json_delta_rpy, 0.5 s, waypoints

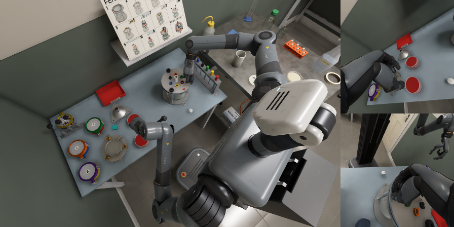R 489 -322 184, 1 0 -100, -44 90 0, 21, tips 14 26 123, 25 63 124, 6 65 124, -14 43 57. L 474 131 245, 1 1 -100, -100 -3 -1, 37, tips 17 -20 124, 26 -73 125, 6 -73 125, -13 -40 66. Base. Camera 180 229 1043, 27 -30 -92, -77 -64 -2

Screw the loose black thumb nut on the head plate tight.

{"right": {"position": {"x": 0.8, "y": 0.1, "z": 20.2}, "rotation": {"roll": 0.0, "pitch": -0.1, "yaw": -0.3}, "grip": 0.41, "thumb": {"thumb_x": 1.6, "thumb_y": -7.3, "thumb_z": -0.4}, "index": {"index_x": 1.3, "index_y": 11.7, "index_z": 0.2}, "middle": {"middle_x": 0.0, "middle_y": 8.0, "middle_z": 0.0}, "ring": {"ring_x": 0.0, "ring_y": -2.1, "ring_z": 6.1}}, "left": {"position": {"x": 0.4, "y": -0.3, "z": -0.2}, "rotation": {"roll": -0.2, "pitch": 0.3, "yaw": 0.2}, "thumb": {"thumb_x": 0.1, "thumb_y": -0.1, "thumb_z": 0.0}, "index": {"index_x": 0.1, "index_y": -0.4, "index_z": 0.2}, "middle": {"middle_x": 0.0, "middle_y": 0.1, "middle_z": 0.0}, "ring": {"ring_x": -0.1, "ring_y": 0.0, "ring_z": 0.1}}, "base": {"forward": 0.0, "left": 0.0, "turn_left": -0.1}}
